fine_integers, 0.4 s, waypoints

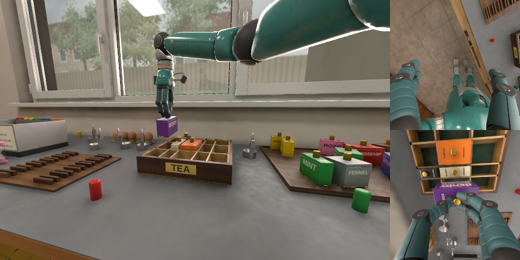R 622 -388 181, 3 -3 -100, -50 86 -4, 3, tips 0 -10 145, 12 10 146, -12 10 146. L 486 145 416, 0 0 -100, 0 -100 0, 126, tips 0 75 145, 12 -74 147, -12 -74 147. Base. Head -46 9. Camera 165 -67 205, 69 -71 -16, -72 -70 0
62162,-38840,18148,-8118,30171,-566,289,0,-994,14527,1152,1048,14647,-1151,962,14645,48584,14491,41558,-31414,-20,31,12610,0,7514,14544,1151,-7408,14653,-1152,-7408,14653,0,0,0,-8014,1613

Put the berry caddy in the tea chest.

62235,-39033,14297,-8124,30163,-567,0,0,55,14046,1151,269,14334,-1152,90,14270,48563,14491,41565,-31413,-19,28,12610,0,7515,14544,1151,-7409,14653,-1152,-7409,14653,-4,-2,0,-8012,1613
